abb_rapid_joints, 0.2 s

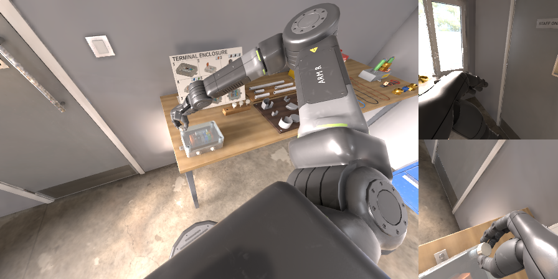R joints 117 40 -139 106 68 -27 56, 506 -176 90, -1 0 -100, 90 43 -1, 17, tips 14 29 124, 24 62 126, 7 61 126, -10 43 56, -22 42 51. L joints 77 121 -30 139 75 -72 102, 295 445 448, 74 -9 -66, -40 -86 -33, 96, tips 15 12 123, 21 -106 124, 4 -106 125, -13 -107 122, -28 -104 102. Torso joints 347. Base. Head -32 50. Camera 60 -40 553, 53 -34 -78, -53 -84 1
T_ROB_R: MoveAbsJ [117.5,40.4,-139.1,106.1,67.6,-27.2,55.6], vmax, fine, tool0;
T_ROB_R: g_MoveTo 17.3;
T_ROB_R: Set_thumb [14.1,29.2,124.4];
T_ROB_R: Set_index [23.7,61.7,126.2];
T_ROB_R: Set_middle [6.7,61.2,125.5];
T_ROB_R: Set_ring [-10.4,42.9,55.9];
T_ROB_R: Set_little [-21.9,41.7,51.0];
T_ROB_L: MoveAbsJ [77.1,121.2,-30.0,139.2,75.4,-71.9,101.8], vmax, fine, tool0;
T_ROB_L: g_MoveTo 96.0;
T_ROB_L: Set_thumb [15.0,12.0,123.1];
T_ROB_L: Set_index [21.1,-105.6,124.2];
T_ROB_L: Set_middle [4.0,-106.2,125.3];
T_ROB_L: Set_ring [-12.6,-106.9,121.5];
T_ROB_L: Set_little [-28.2,-104.4,102.2];
Set_torso [346.7];
Set_base [0.0,0.0,0.0];
Set_head [-32.3,50.5];

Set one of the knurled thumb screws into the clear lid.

T_ROB_R: MoveAbsJ [108.3,41.7,-125.2,109.8,54.0,-51.9,83.1], vmax, fine, tool0;
T_ROB_R: g_MoveTo 2.1;
T_ROB_R: Set_thumb [18.3,44.1,120.4];
T_ROB_R: Set_index [21.5,50.4,122.7];
T_ROB_R: Set_middle [6.7,56.5,123.9];
T_ROB_R: Set_ring [-10.1,42.4,56.1];
T_ROB_R: Set_little [-21.3,41.0,51.2];
T_ROB_L: MoveAbsJ [77.3,121.3,-30.4,139.3,75.3,-71.7,101.8], vmax, fine, tool0;
Set_base [0.0,-0.1,0.0];
